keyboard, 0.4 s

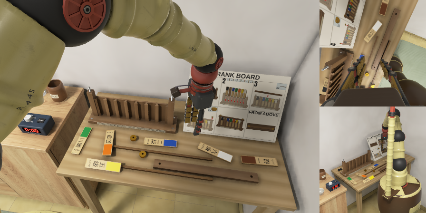R 124 601 497, -1 100 -1, 23 -1 -97, 50. Base. Camera 1605, 0 72 70, 100 0 0

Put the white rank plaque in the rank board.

> d77 f53 s4 e14
